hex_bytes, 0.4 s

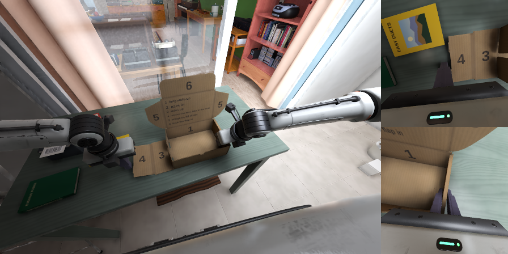R 139 480 338, -14 90 42, 95 0 32, 14. L -249 481 221, -5 99 13, 95 1 31, 0. Base. Head -12 49. Camera 1299, 0 75 66, 100 0 0

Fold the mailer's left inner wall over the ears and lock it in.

800800800800800800E2C8258CF73D6CC80C845FFF800800800800800
